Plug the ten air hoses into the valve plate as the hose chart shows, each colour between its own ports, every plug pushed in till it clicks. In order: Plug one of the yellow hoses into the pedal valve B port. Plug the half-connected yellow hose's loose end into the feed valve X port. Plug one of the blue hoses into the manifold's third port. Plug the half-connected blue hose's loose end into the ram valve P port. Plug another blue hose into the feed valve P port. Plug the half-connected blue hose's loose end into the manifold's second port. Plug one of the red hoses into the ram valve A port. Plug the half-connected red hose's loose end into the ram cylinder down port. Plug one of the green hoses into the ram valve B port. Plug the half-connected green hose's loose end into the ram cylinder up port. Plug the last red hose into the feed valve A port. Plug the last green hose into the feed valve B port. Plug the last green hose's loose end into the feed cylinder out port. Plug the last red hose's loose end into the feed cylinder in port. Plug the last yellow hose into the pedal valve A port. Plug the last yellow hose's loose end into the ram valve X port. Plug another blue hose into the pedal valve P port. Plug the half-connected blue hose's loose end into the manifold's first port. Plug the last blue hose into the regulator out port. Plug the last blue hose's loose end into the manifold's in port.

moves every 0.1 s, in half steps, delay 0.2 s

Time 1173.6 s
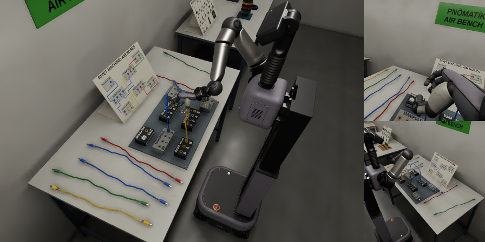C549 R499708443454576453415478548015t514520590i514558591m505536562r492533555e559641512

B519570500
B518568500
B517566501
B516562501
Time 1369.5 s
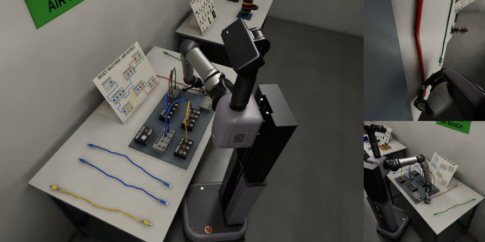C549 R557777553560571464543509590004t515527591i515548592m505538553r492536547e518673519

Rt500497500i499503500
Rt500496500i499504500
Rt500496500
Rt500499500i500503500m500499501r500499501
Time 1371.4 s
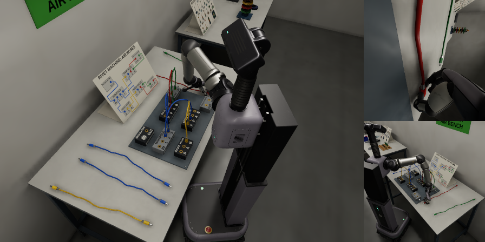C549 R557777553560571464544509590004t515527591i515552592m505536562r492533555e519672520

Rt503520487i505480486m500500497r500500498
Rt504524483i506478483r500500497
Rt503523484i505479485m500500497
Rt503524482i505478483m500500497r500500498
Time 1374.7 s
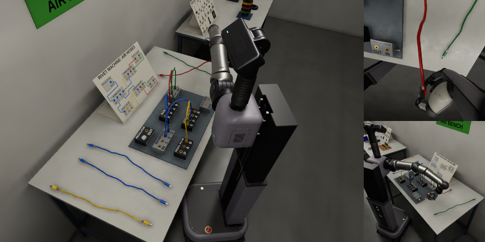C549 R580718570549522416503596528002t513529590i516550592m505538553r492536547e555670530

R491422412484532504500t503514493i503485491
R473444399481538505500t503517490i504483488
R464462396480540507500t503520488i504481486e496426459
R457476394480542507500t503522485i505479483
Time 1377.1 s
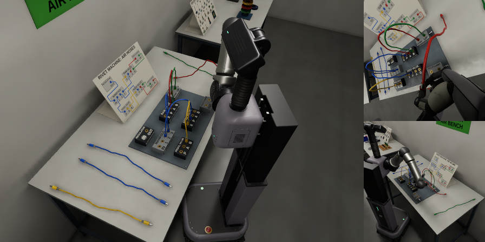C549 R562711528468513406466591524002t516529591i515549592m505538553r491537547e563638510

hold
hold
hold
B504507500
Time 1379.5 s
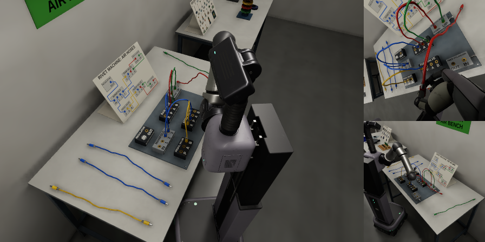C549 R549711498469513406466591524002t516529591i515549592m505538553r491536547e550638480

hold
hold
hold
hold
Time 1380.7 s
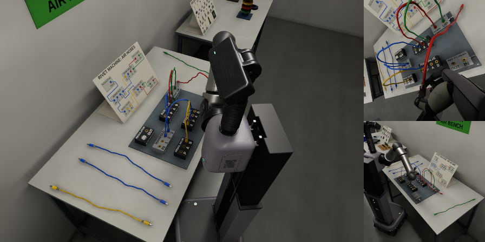C549 R549711498469513406466591524002t515529591i515549592m505538553r491536547e550638480

R496510500525504521500e488498500
R493516500541506533500e485496498
R491520499550508541500e484498500
R491524499556508542500e485502503
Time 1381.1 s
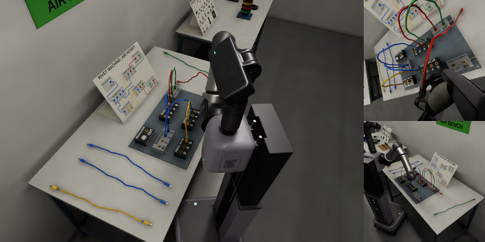C549 R548712499466518408460586532002t515529591i515549592m505538553r491536547e548638480

R490526501559508541500e488506509
R490528501559508541500i503486491e489512515
R489528503562508541500t501515492i503485490e492520521
R489532503563508539500t502518490i504483488e499526525
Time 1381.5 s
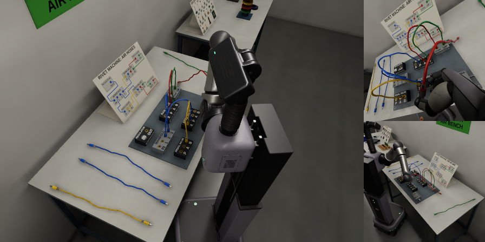C549 R546717500454539420443556560002t515528591i515549592m505538553r491536547e546638481

R489538503562508536500t503520488i505481486e507532527
R485548503559510534500t502518490i504483488e528536528
R480562502553512528500t501514493i503486491m500501499e544540528
R469584498537518519500e544550532
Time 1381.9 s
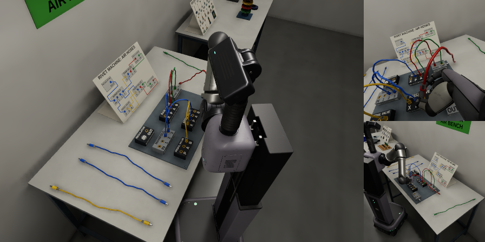C549 R544723501442551436438523575002t515528591i515549592m505538553r491536547e547643485

R458604492520522509500e545558533
R450608483507522504500t501515492i503485490m500500501
R448600474502518501500t502518489i504483488
R453584473500512500500t502521487i504481486
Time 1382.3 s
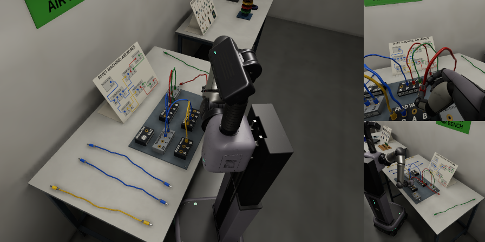C549 R539738502430555454445500583002t515528591i516548592m505538552r491536547e555652490

R461566475498508499500t503523485i505479484
R474540485t504525482i506478481
R486518492501504498500
R496504495501502498500t503521486i505481485m500500499r500501499
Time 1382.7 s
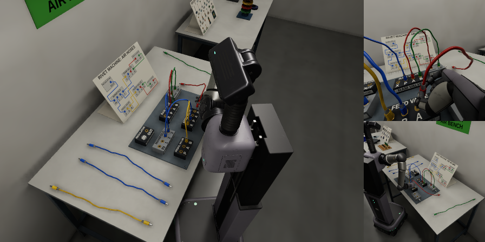C549 R532752498427554459451500587002t515528591i515548592m505538553r491536547e556660495

Rt502517490i504484489m500500498
R499498497t501514492i503487491m500500499
hold
hold
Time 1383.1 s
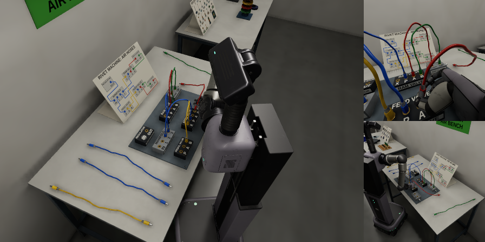C549 R531753497427555460452500588003t515528591i515548592m505538551r491537546e557661495

R493504496507500492500
R490510494513500486500
R484516491518500478500e491486495
R483518490519500476500
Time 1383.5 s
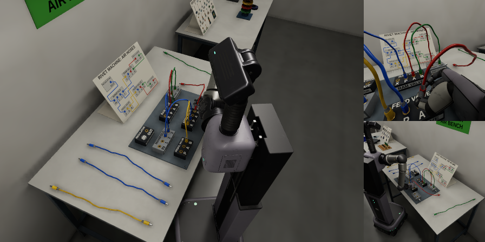C549 R530754497428556460452500588003t515528591i515548592m505538552r491537546e556660494

R481518489519500476500
R484516488518500478500
R489510491
R494504494507498492500
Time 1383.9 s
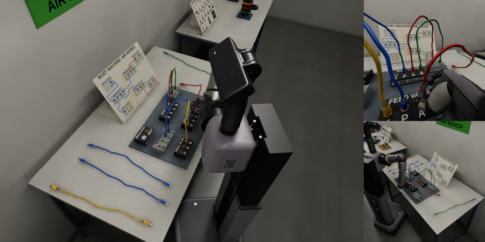C549 R528757496436569467452497588003t515528591i515549592m505538552r491537546e555657494

hold
hold
hold
hold
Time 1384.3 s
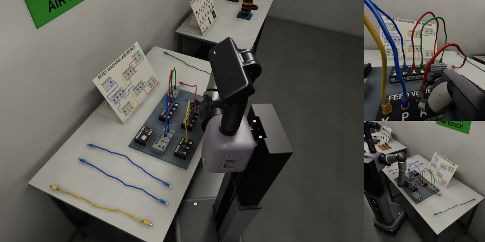C549 R527758496439573470451496587003t515528591i515549592m505538552r491537546e555657493

hold
hold
hold
hold
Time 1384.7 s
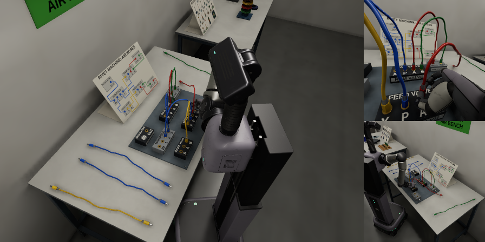C549 R527758496439573469451496587003t516528591i515549592m505538552r491537546e555657493

hold
hold
hold
hold
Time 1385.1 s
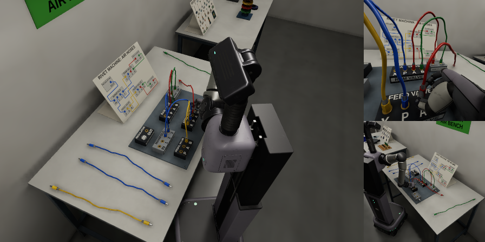C549 R527758496439573469451496587003t516528591i515549592m505538552r491537546e555657493

hold
hold
hold
hold
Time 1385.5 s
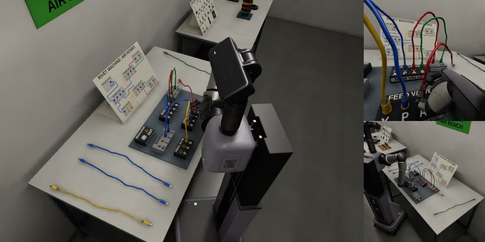C549 R527758496439573469451496587003t516528591i515549592m505538552r491537546e555657493

hold
hold
hold
hold
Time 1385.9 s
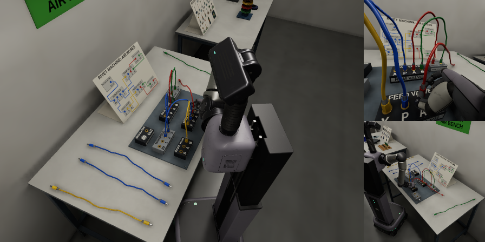C549 R527758496439573469451496587003t516528591i515549592m505538552r491537546e555657493

hold
hold
hold
hold
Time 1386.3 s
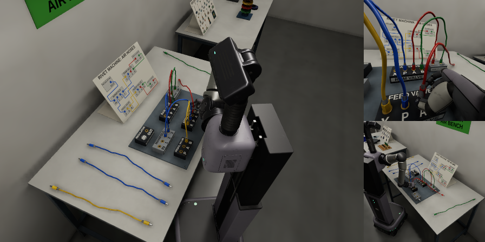C549 R527758496439573469451496587003t516528591i515549592m505538552r491537546e555657493

hold
hold
hold
hold
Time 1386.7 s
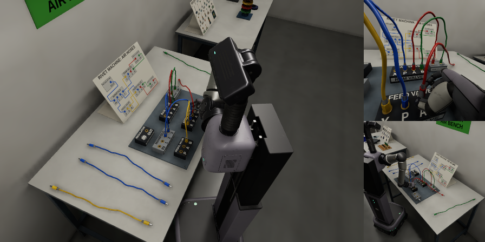C549 R527758496439573469451496587003t516528591i515549592m505538552r491537546e555657493

hold
hold
hold
hold
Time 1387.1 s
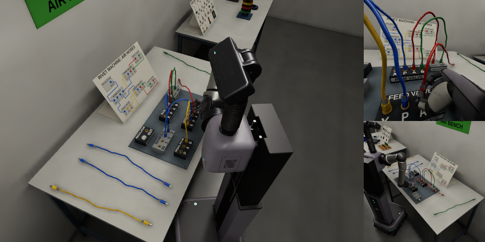C549 R527758496439573469451496587003t516528591i515549592m505538552r491537546e555657493

hold
R497504498504500498500
R497506498506500494500
R495510497
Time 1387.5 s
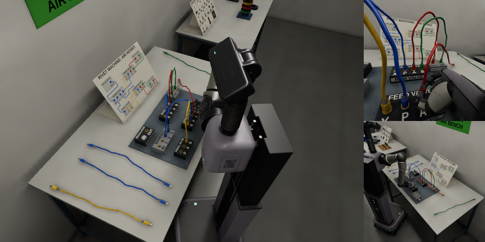C549 R527758496439573469451496587003t516528591i515549591m505538552r491537546e555657493

R497508498
R497508498
R498506499
R499504497
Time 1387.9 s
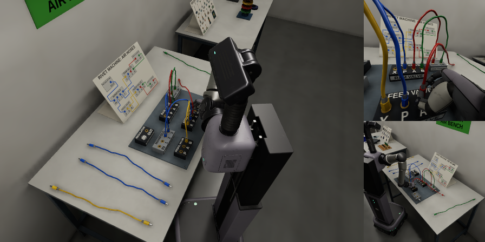C549 R527760496441576471451495587003t516528591i515549591m505538552r491537546e555658494

R502502497
R500504496
R499506497
hold
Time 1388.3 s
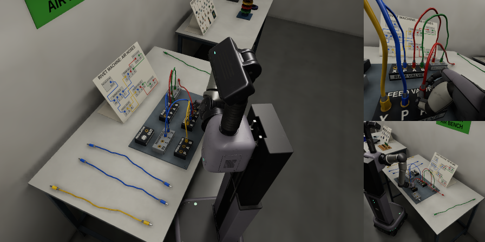C549 R527761496441576471451495587003t516528591i515549591m505538552r491537546e555659494

Rt500515492i503487492m500500501r500499501
Rt500517490i503484490
R499500497t501520488i504482488
Rt501522485i504480485
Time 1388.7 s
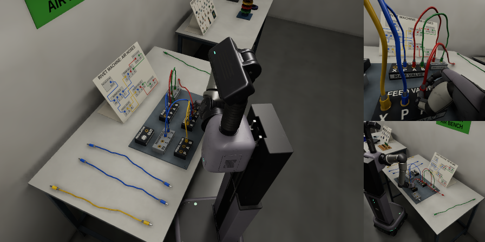C549 R527762496441576471451495587003t516528591i515549592m505538552r491536547e555659494

Rt502524483i505478483
Rt503526480i506476480
Rt503527479i506475479
hold
